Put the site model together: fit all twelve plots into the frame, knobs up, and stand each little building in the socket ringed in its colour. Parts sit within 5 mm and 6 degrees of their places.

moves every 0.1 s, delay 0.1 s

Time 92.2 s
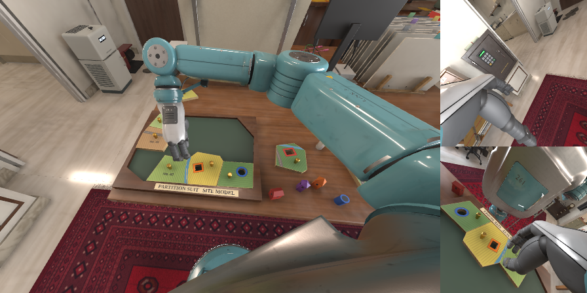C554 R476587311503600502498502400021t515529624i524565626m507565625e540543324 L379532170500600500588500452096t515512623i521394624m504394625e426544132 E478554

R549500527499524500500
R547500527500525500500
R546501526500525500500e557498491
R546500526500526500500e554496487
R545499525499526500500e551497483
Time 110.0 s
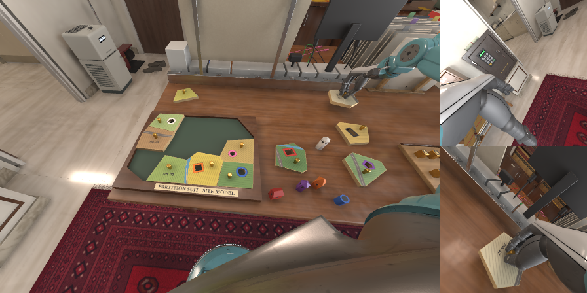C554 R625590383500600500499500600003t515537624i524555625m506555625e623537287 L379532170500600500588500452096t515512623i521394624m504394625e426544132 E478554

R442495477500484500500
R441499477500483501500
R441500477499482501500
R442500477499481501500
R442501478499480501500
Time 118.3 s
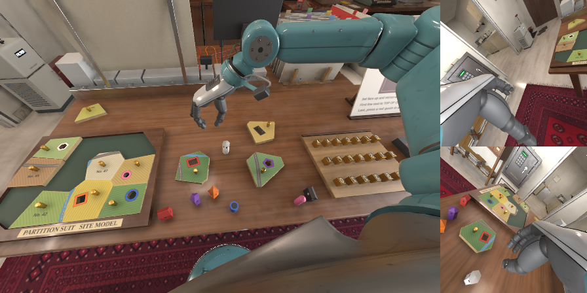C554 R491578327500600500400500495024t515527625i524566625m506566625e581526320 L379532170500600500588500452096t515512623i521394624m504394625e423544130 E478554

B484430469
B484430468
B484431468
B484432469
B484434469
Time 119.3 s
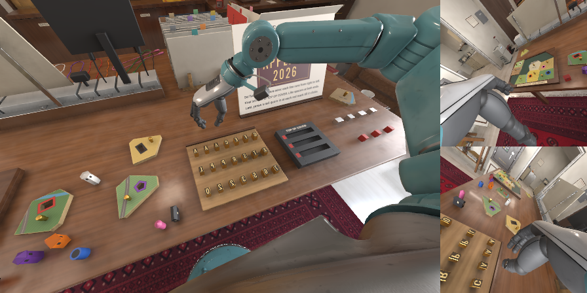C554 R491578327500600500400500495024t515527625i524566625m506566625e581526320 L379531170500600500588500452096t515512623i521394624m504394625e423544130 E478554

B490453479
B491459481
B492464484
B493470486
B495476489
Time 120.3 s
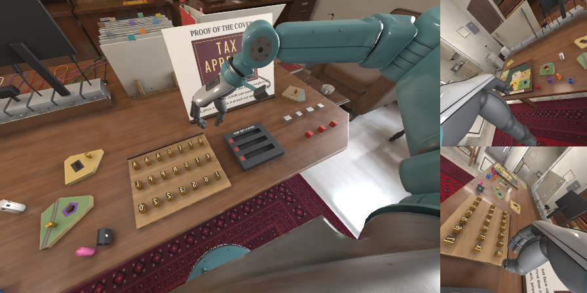C554 R491578327500600500400500495024t515527625i524566625m506566625e586526320 L379531170500600500588500452096t515512623i521394624m504394625e426544132 E478554

hold
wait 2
E486487
E459460
E429432
E413416
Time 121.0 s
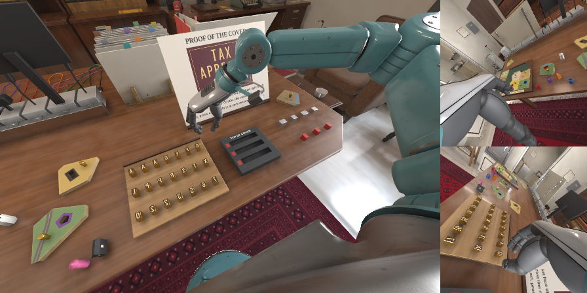C551 R485579326500600500401500490024t515527625i524566625m506566625e581527324 L383533162500600500590500457096t515512623i521394624m504394625e432545127 E475551

E418421
E444446
hold
hold
hold
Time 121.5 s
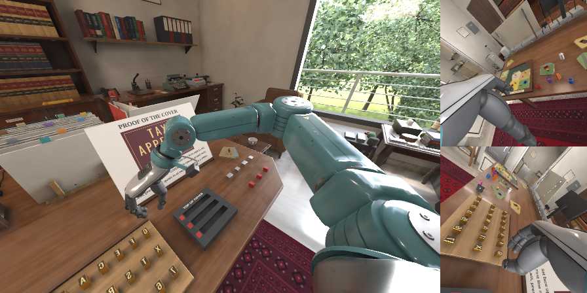C531 R452586311500600500411500454024t515527625i524566625m506566625e542535344 L416540122500600500600500493096t515512623i521394624m504394625e474552106 E454531

hold
hold
hold
R510500501500501500500
R522501503500502500500
R539502506500505500500
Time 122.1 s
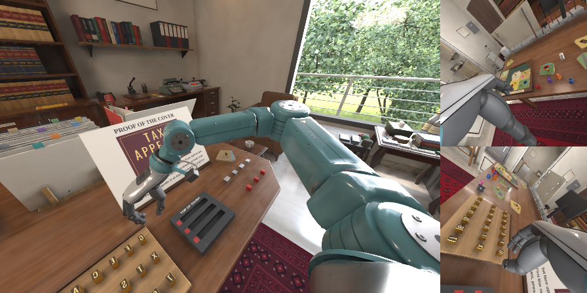C530 R454586310500600500411500454024t515527625i524566625m506566625e542535344 L417540121500600500600500494096t515512623i521394624m504394625e476553106 E453530

R552502508500507500500
R560502511500509500500
R562503514500511500500
R561503518500513499500
R559503521500515499500
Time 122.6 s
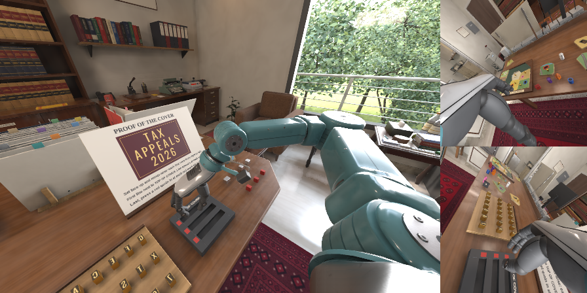C530 R483588317499600500405499469024t515527625i524566625m506566625e573540339 L417540121500600500600500494096t515512623i521394624m504394625e476553106 E453530

R556504525499517499500
R554504529499518499500e549518455
R549504533500520499500e539517458
R544504537500522499500e528515463
R538504542500523499500e518509473
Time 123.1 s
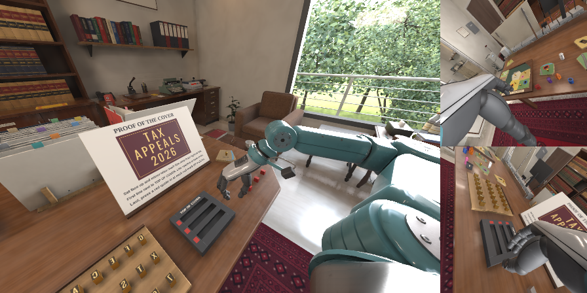C530 R511590332499600500400499502024t515527625i524566625m506566625e603550316 L417540120500600500600500494096t515512623i521394624m504394625e476553106 E453530

R532505545500523499500e509505484
R524504549500524499500e502501496
R518504553501524499500e496498506
R510504556501523500500
R503504557501522500500
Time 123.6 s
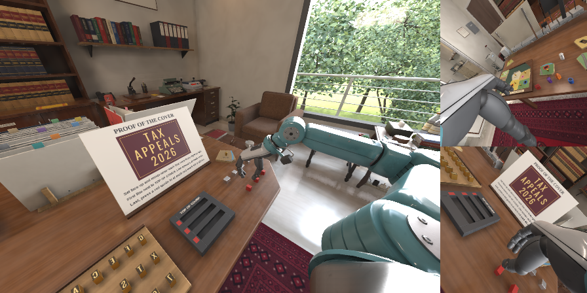C530 R525592358500600499410500544024t515527625i524566625m506566625e607552309 L417540120500600500600500494096t515512623i521394624m504394625e476553106 E453530

R496503558501520500500
R490503559501519499500
R485503561501518499500
R480503561501516500500
R476504560501514500500
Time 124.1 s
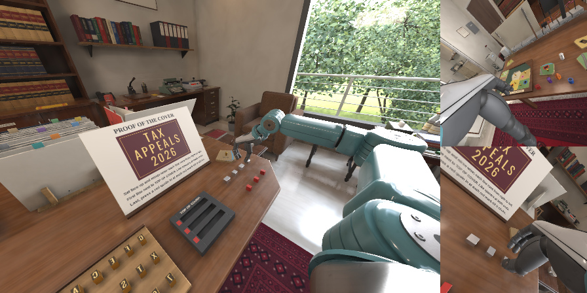C530 R521594389500600499432501573024t515527625i524566625m506566625e595547324 L417540120500600500600500494096t515512623i521394624m504394625e476553106 E453530

R473506559501512500500
R471510556502511500500e445491530
R472514549502509500500
R480516534502507500500
R488518518501505500500
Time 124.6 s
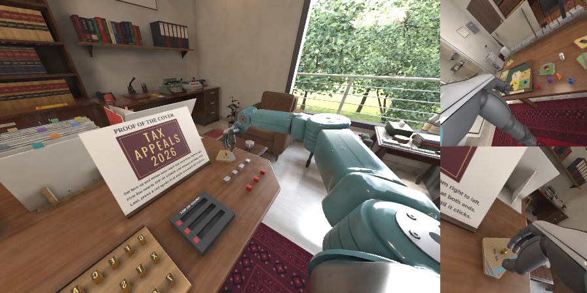C530 R508599417500600499448501585024t515527625i524566625m506566625e568543341 L417540120500600500600500494096t515512623i521394624m504394625e476553106 E453530

R494511508
hold
hold
hold
hold
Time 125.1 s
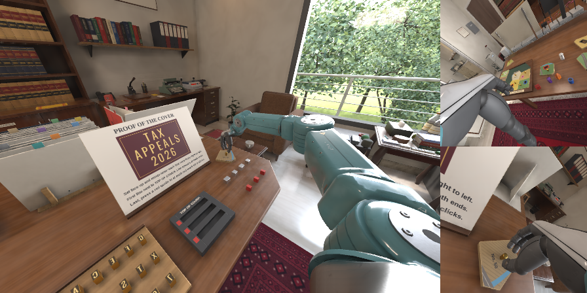C530 R506603421500600500451500587024t515527625i524566625m506566625e561544343 L417540120500600500600500494096t515512623i521394624m504394625e476553106 E453530

hold
hold
R499500500
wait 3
R500507500
R499515501
R499518501
R500516501
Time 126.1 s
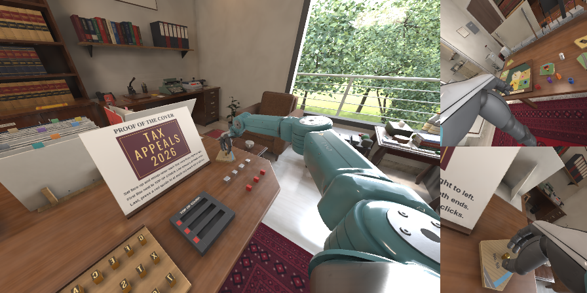C530 R505606421500600500450500587024t515527625i524566625m506566625e560545343 L417540120500600500600500494096t515512623i521394624m504394625e476553106 E453530

R501510500
R500504500501500500500
hold
hold
Rt500503500i500497500m500497500
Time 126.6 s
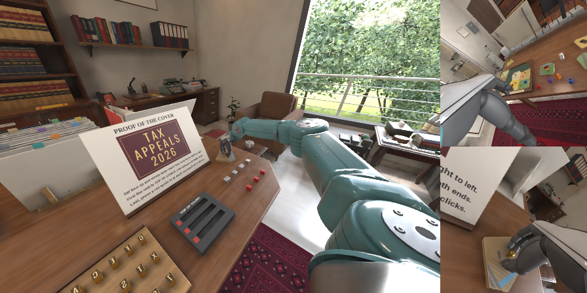C530 R505610421500600500450500587024t515527625i524566625m506566625e560547343 L417540121500600500600500494096t515512623i521394624m504394625e476553106 E453530

Rt500506500i500495500m500495500
Ri500495500m500495500
R500501501t500506500i500495500m500495500
Rt500506500i500495500m500495500
Rt500506500i500495500m500495500
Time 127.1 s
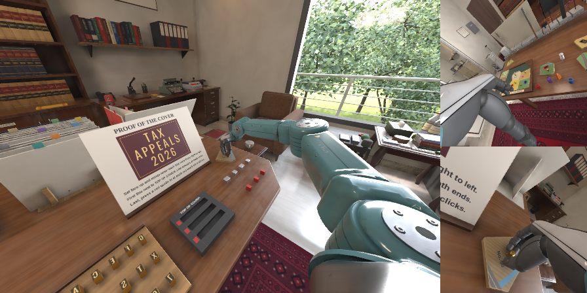C530 R505610421500600500450500587012t515533625i524560625m506560625e560547343 L417540121500600500600500494096t515512623i521394624m504394625e476553106 E453530

Rt500507499i500495500m500495500
Rt500502499i500494500m500499500
Rt500504498i500499499m500499499
Rt501509497i499498498m500497498
Rt501515496i498496498m500494497
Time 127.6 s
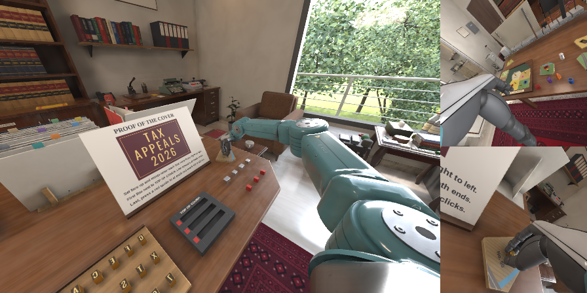C530 R505610421500600500451500587006t515535625i524555626m506557625e559547343 L417540120500600500600500494096t515512623i521394624m504394625e476553106 E453530

Rt502516495i498494498m500493497
R500499500
R500492500
R501481499
R507467494
R515459487
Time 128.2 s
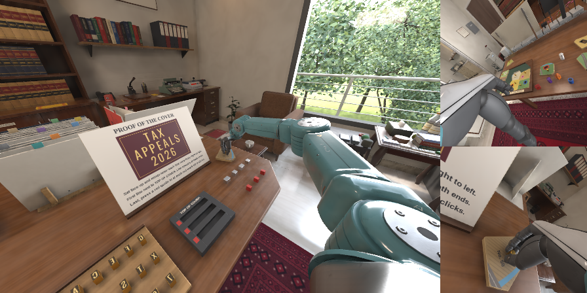C530 R505607421500600500450500587004t515537624i524556626m507557625e561546343 L417540120500600500600500494096t515512623i521394624m504394625e476553106 E453530

R528463475
R538473464499500500500
R541482455
R538487451
R532492446t501513496
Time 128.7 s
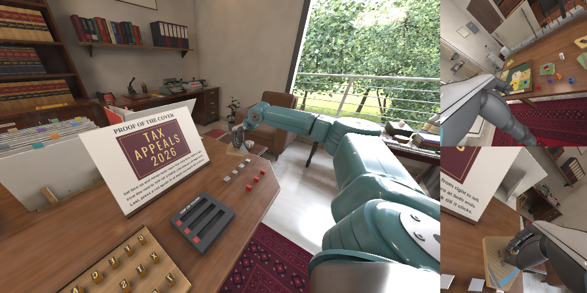C530 R521590406500600501451499587004t515537624i524556626m507557625e584544333 L417540120500600500600500494096t515512623i521394624m504394625e476553106 E453530

R524495442e539516462 Le501500500
R509497439e529516468
R493498438e519511477
R476499443e506503492
R463498449e494497508
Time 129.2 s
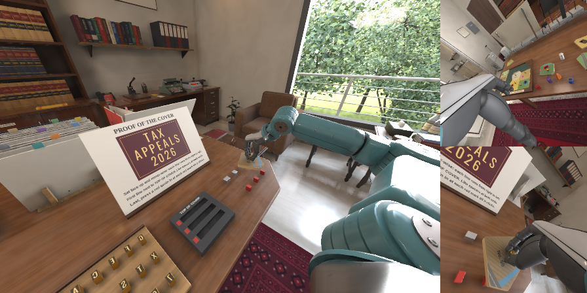C530 R529588376500600501451499587004t515537625i524556626m507557625e603551316 L417540121500600500600500494096t515512623i521394624m504394625e476553106 E453530

R453499457
R448499463
R448499469
R451499475
R462499483
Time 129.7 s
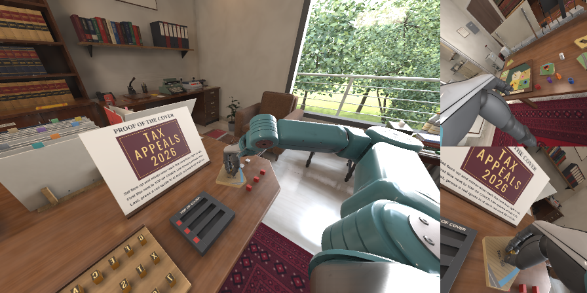C530 R506587353500600501451499587004t515537625i524556626m507557625e592545328 L417540120500600500600500494096t515512623i521394624m504394625e476552106 E453530

R474499490
R488500495
R496500498
hold
hold
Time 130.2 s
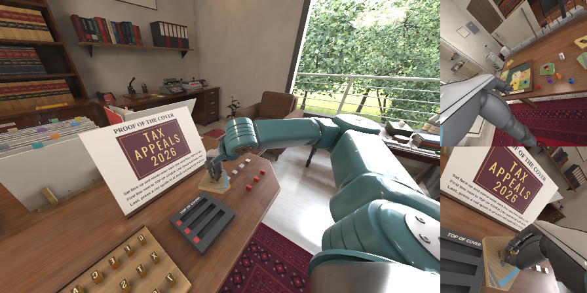C530 R494586348500600500451500587004t515537625i524556626m507557625e579542336 L417540120500600500600500494096t515512623i521394624m504394625e476553106 E453530

hold
B500503500
B500507501
B501512501
B501517502
B501522502
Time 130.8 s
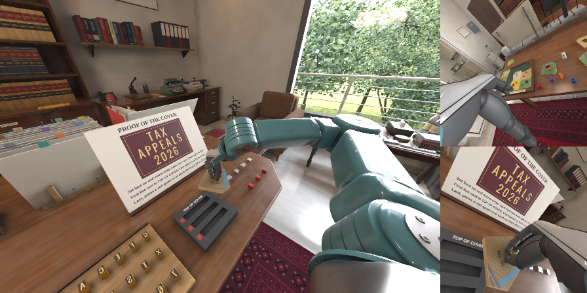C530 R494586348500600500451500587004t515537625i524556626m507557625e580542336 L417540120500600500600500494096t515512623i521394624m504394625e476553106 E453530

Rm499492496 B501526502
B501531503
B501535504
B501539504
B502543504
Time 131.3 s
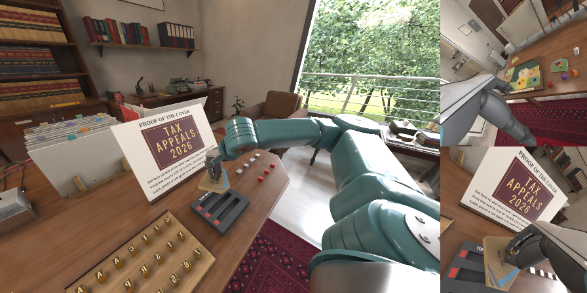C530 R494586348500600500451500587004t515537625i524556625m506556625e581542337 L417540120500600500600500494096t515512623i521394624m504394625e477553107 E453530

B502547504
B502551505
B502554505
B502558505
B502561506
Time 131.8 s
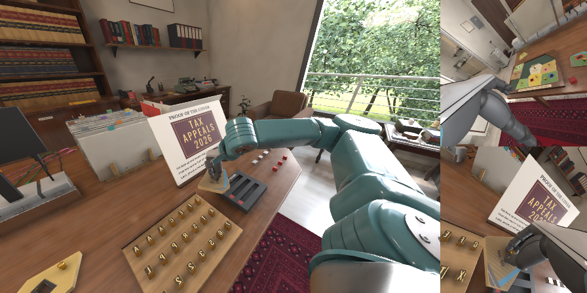C530 R494586348500600500451500587004t515537625i524556625m506556625e582542338 L417540120500600500600500494096t515512623i521394624m504394625e478553108 E453530

Rt500513496 B502563506
B503565506
B503567506
B503569507
B502571507
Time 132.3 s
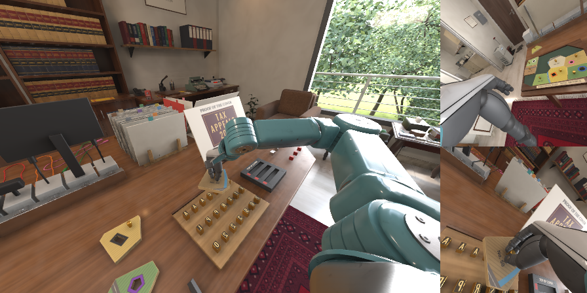C530 R494586348500600500451500587004t515537625i524555625m506556625e583542338 L417540120500600500600500494096t515512623i521394624m504394625e478552108 E453530

B502572507
B503573507
B503574507
B503574507
B502573507
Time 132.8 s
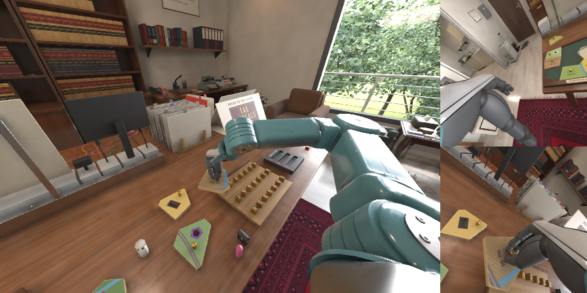C530 R494586348500600500451500587004t515537625i524555625m506556625e583542338 L417540120500600500600500494096t515512623i521394624m504394625e479552109 E453530

B502573507
B503572507
B503571507
B503570506
B502568506
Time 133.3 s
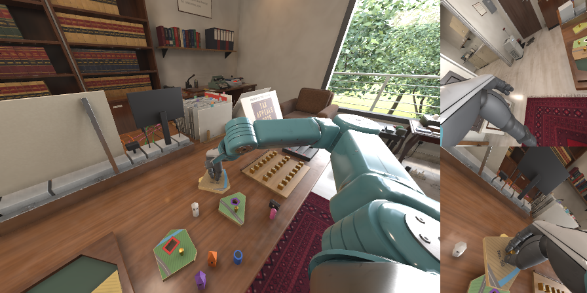C530 R494586348500600500451500587004t515537625i524555625m506556625e583542338 L417540120500600500600500494096t515512623i521394624m504394625e478552109 E453530

B502566506
B502564506
B502561506
B502558506
B502555505
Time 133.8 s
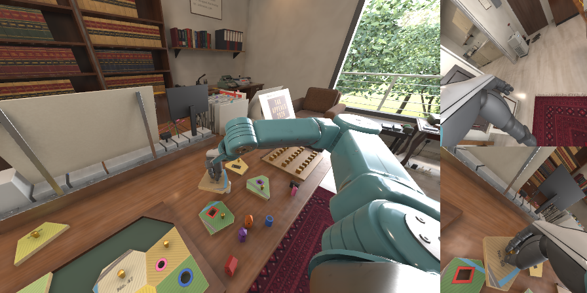C530 R494586348500600500451500587004t515537625i524555625m506556625e582542338 L417540120500600500600500494096t515512623i521394624m504394625e478553108 E453530

B502552505
B502548505
B502544504
B502540503
B502536503
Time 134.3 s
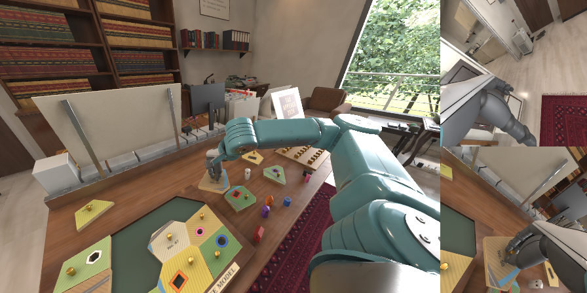C530 R494586348500600500451500587004t515537625i524555625m506556625e581542337 L417540120500600500600500494096t515512623i521394624m504394625e477553107 E453530

B501532503
B501527503
B501522503
B501518502
B500513501
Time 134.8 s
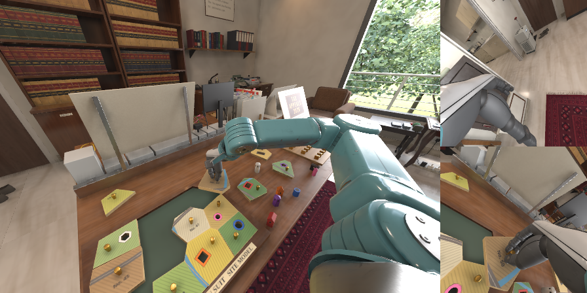C530 R494586348500600500451500587004t515537625i524555625m506556625e580542336 L417540120500600500600500494096t515512623i521394624m504394625e476553107 E453530

B500508500
B500504500
hold
hold
hold
E503507
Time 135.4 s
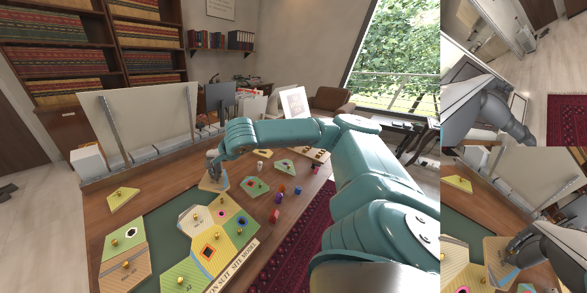C530 R494586348500600500451500587004t515537625i524555625m506556625e580542336 L417540120500600500600500494096t515512623i521394624m504394625e476553106 E453530

E511529
E521556
E528576
E527575
E519552
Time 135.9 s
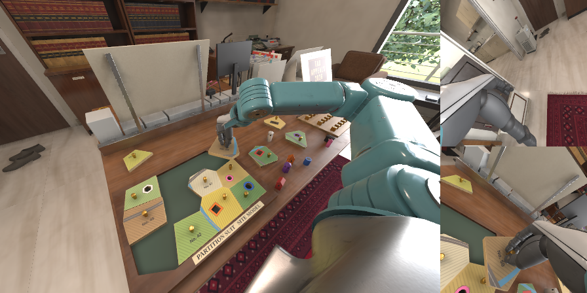C543 R505581350500600500459500591004t515537625i524555625m506556625e589537330 L408535130500600500599500485096t515512623i521394624m504394625e465547110 E458544

hold
hold
hold
hold
hold
Rt499512496i499493497m500493497
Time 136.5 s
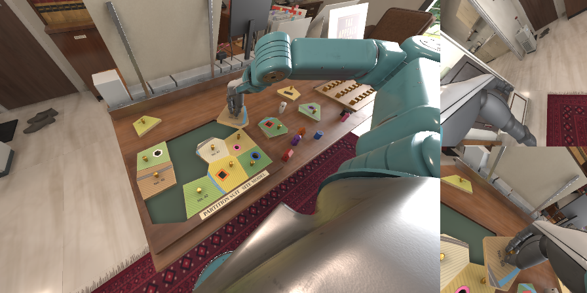C551 R511579351500600500463500593004t515537625i524555625m506556625e594534327 L403532137500600500598500480096t515512623i521394624m504394625e459545114 E461552

R499500500
R492501497500498500500
R482503493500494500500
R468505487500488500500
R457506483500482500500
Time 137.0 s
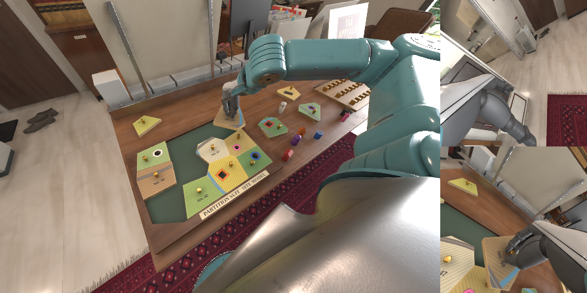C551 R505580349500600500458500591003t514537625i524554625m507557625e591533329 L403532137500600500598500480096t515512623i521394624m504394625e459545114 E461552

R451507480500477500500
R450507480500474501500e466496516
R451508480500473501500t501513496i499495499e464496513
R451508480500473501500e464499512
R452513481500474501500e461502510
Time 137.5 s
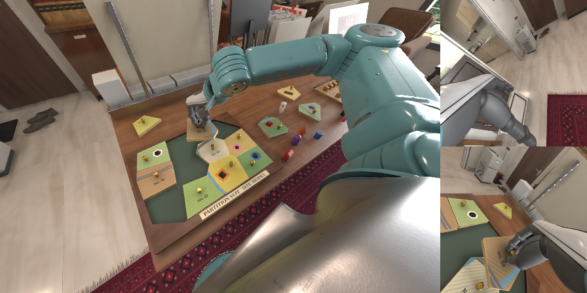C551 R479584338500600500423500563004t514537625i524554625m507557625e573532338 L403532137500600500598500480096t515512623i521394624m504394625e459545114 E461552

R456520483500477500500e463506509
R470521488500484501500e473508505
R485521493500490501500
R495513498
hold
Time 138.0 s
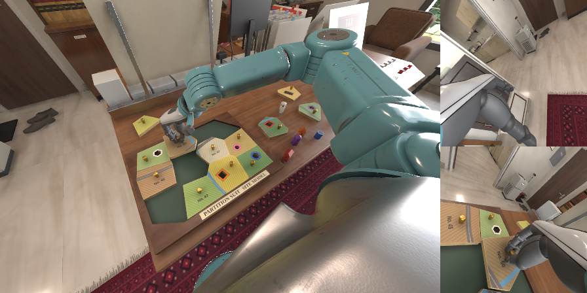C551 R463593331500600500407500537003t514537625i525554625m507557625e557534341 L403532136500600500598500480096t515512623i521394624m504394625e459545114 E461552

R500500500
hold
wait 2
Rt502513496i498495498
hold
hold
